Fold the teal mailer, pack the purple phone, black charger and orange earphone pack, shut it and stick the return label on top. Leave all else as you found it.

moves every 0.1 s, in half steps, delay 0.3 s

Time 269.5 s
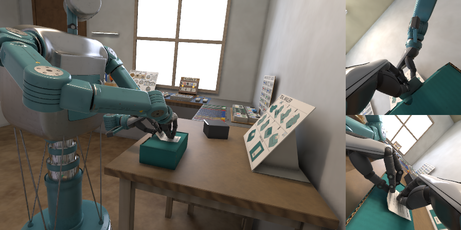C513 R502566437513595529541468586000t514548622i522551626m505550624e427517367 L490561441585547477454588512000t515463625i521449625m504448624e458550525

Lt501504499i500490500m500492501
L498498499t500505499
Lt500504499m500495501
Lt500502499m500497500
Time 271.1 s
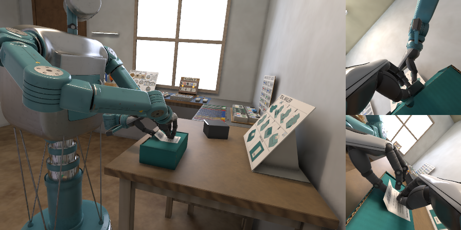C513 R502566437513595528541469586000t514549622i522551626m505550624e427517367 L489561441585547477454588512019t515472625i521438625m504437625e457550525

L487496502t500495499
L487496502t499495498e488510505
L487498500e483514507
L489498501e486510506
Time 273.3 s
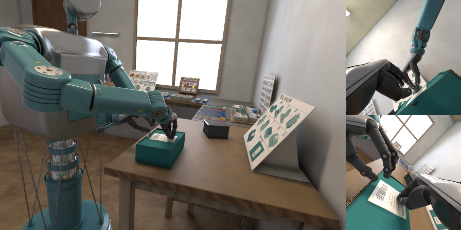C513 R501566437514595528541469586000t514549622i522551626m505550624e427517367 L480559443585547477454588512016t515469625i521438625m504437625e452554527

L529492597511546520500e529394670
L532490593513544521500e507378661
L536488593517542520500
L543486591521538519500
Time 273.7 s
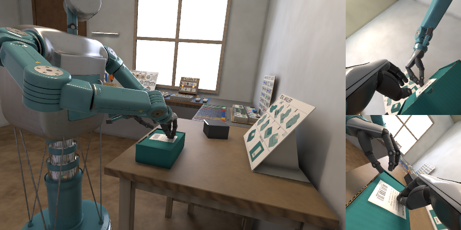C513 R501566437514595528541469586000t514549622i522551626m505550624e427517367 L484558458571557459452582530016t515469625i521438625m504437625e461538559

L546486587523536520500
L549486586525534520500
L546488583525534520500
L534488565518528516500
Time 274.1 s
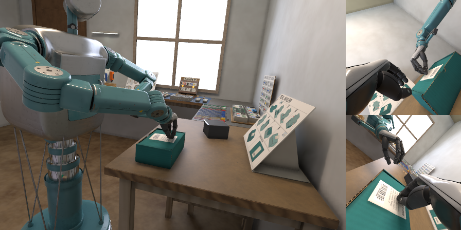C513 R501566437514595528541468586000t514549622i522551626m505550624e427517367 L491556477549572450453569554016t515469625i521438625m504437625e455512586

L524490545511520512500
L519494535510516509500
L519496533510514507500
L520496531508512507500
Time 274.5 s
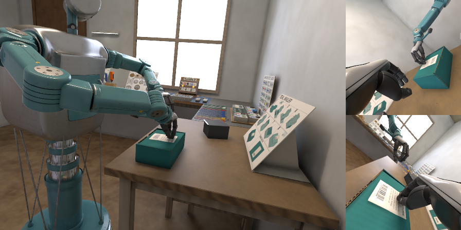C513 R501566437514595528541468586000t514549622i522551626m505550624e427517367 L499554494527585454460553575016t515469625i521438625m504437625e448499594

L513498519
L506500506503502503500
hold
hold
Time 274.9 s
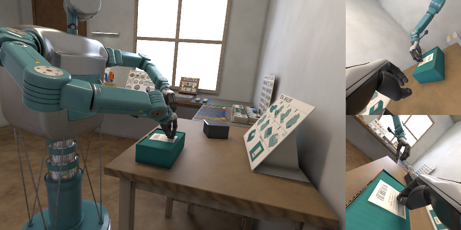C513 R502566437514595528541469586000t514549622i522551626m505550624e427517367 L502553500520588456464548580016t515469625i521438625m504437625e448492594

R501508498
R501494498
R497478497499502502500e499478489
R485478502e495476484
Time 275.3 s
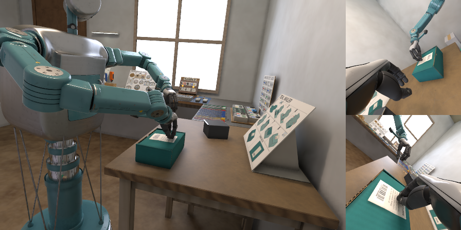C513 R502566437514595528541469586000t514549622i522551626m505550624e427517367 L502553500519588457464547581016t515469625i521438625m504437625e449491593

R473492506
R467502511
R468502509
R479508506
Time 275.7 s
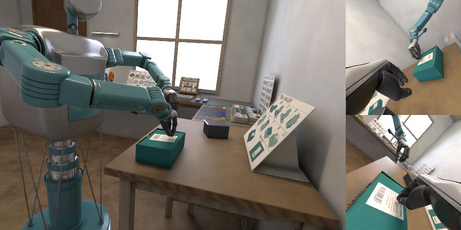C513 R499563437513595528542469586000t514549622i522551626m505550624e426513364 L502553500519588457464547581016t515469625i521438625m504437625e449491593

R493516502
R499520502500500500500t503516493i497484493m500494497
R500518500t502508496i498490496m499497499
R500512500t500500499i498496499m498500500
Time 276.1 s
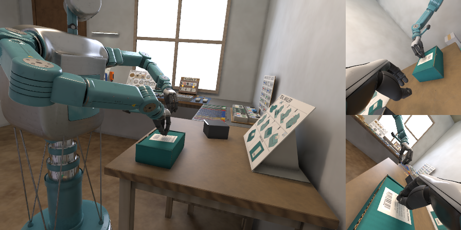C513 R494564439513595528542469585000t514549622i522551626m505550624e424514362 L502553500519588457464547581016t515469625i521438625m504437625e449491593

Rm499500500
Rt502513494i497487494m500496498
R501506496t504523488i497479489m501492496
R501492496i497480490
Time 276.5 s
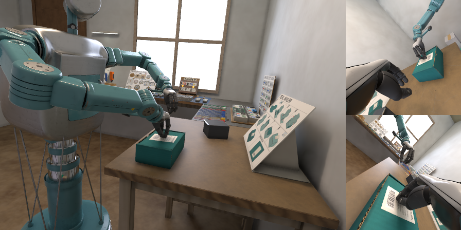C513 R494566439514595528542469585000t514547622i523552626m504550624e424515362 L502553500519588457464547581016t515469625i521438625m504437625e449491593

R499476498t505522489
R486476504
R472492508e491482487
R466502508
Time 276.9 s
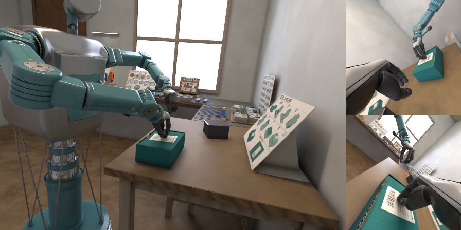C513 R494564439513595528542469585000t513549621i521549625m503550624e424513362 L502553500519588457464547581016t515469625i521438625m504437625e449491593

R468502509
R479510506
R493516502t504515493i498487494m501494497
R500520500t503507497i500492497m501497499
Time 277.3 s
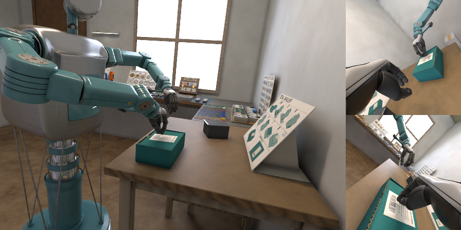C513 R488563441513595528542469585000t513549621i521549625m503550624e421511359 L502553500519588457464547581016t515469625i521438625m504437625e449491593

R500518500t503499499i503497499m501500500
R500510500t503496500i504498500m501501500
Rt501496500i501499500m500501501
hold
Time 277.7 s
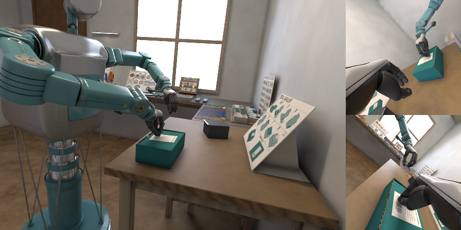C513 R487566441513595528542469585000t512548622i520551626m503551625e421513359 L502553500519588457464547581016t515469625i521438625m504437625e449491593

hold
Rt500498501
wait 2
R498484499t500494501i500504501m499506502 Lt500506500i500494500m500495501
R497464497t499478503i502517503m498517503 L500500500t500511500i500489500m500489501
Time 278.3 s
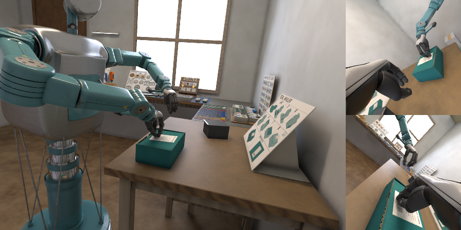C513 R487566441514595528542469585000t514545621i523551626m503550625e421513359 L502553500519588457464547581016t515469625i521438625m504437625e449491593

R491452483498504501500t499463502i502534503m499535502 L496500505502500501500t500516500i500485500m500485500
R479458466497510503500t500463500i502537500m500534499 L492500512506500502500t500517500i500483500m500485500
R470472453497514503500t501476499i500526498m502523498e461460463 L489500515509498505500t500518500i500483500m500483500e493484504
R464488447496514505500i497515497e455466463 L489500515509498505500i500488500m500487500e487494509
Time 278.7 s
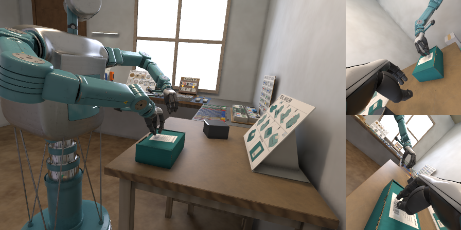C513 R485559439513596526544470585041t513518625i525572629m502576628e420509357 L502553501518589458464546581042t515482625i521424625m504424625e449491594

R463496443494516505500t501497500i497509497 L490500518511498505500e480506511
R458496433494520506500i498508497 L489500524513498506500e479508514
R449494420493522508500 L487502528517496507500e477506514
R443496412491524508500i500500499m500499500 L483502528516496509500e475510513
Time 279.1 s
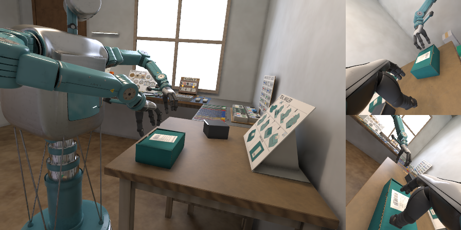C513 R479556428514596523553474581074t514502623i522590628m503592626e410502349 L499553504516592464462540584071t515496625i521410626m504410625e446489595

R444496410491526508500t501501500i500497499m501499499 L483502528516496509500e475514513
R444496410491526510500 L484502531516496509500e476516511
R444494410493524510500t501501501 L484502531519496508500e478516510
R444494410493524508500 L485500529519496508500
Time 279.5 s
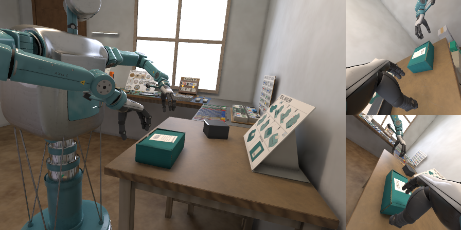C513 R468555410512598515568481571074t514502624i522591626m504591626e392497341 L496553511512596475458528586072t515497625i521410626m504409625e441492598

R443496412491526508500 L485500529516498509500
R443496412491526510500 L483500528516498509500
R445494412491524510500 L485502529517496507500
R464496439494516506500 L490502520511498505500
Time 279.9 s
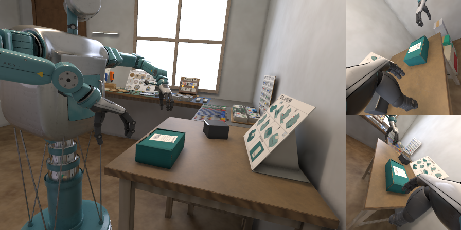C513 R454554388508599507582490556073t515503625i522590625m504591625e370495339 L492554518505599489454513588072t515497625i521410626m504409625e436495600

R484500476 L496500507505500504500
hold
R502500501
hold
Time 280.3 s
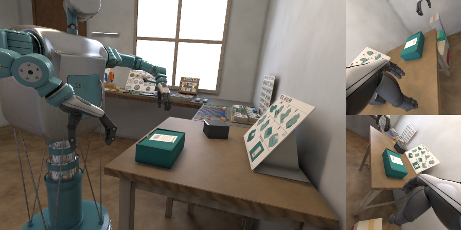C513 R447553378505600503588495548073t515503625i522590625m504591625e358495341 L490554522502600495452505588072t515497625i521410626m504409625e434496601

hold
hold
hold
hold
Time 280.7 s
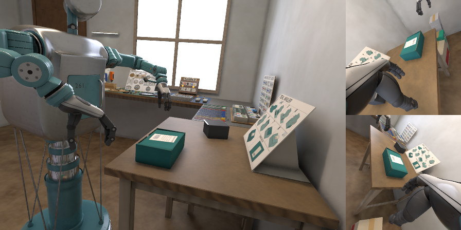C513 R447553378504600503588495548073t515503625i522590625m504591625e358495341 L490554522502600495452505588072t515497625i521410626m504409625e435496601

hold
hold
hold
hold
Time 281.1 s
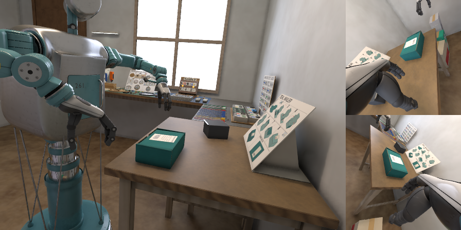C513 R447553378504600503588495548073t515503625i522590625m504591625e358495341 L490554522502600495452505588072t515497625i521410626m504409625e435496601

hold
hold
hold
hold
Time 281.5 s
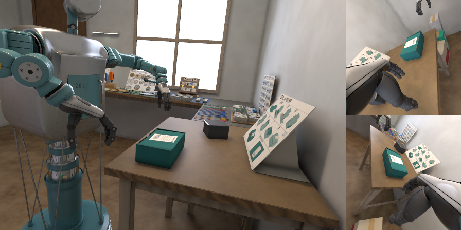C513 R447553378504600503587495548073t515503625i522590625m504591625e358495341 L490554522502600495453505588072t515497625i521410626m504409625e435496601

done
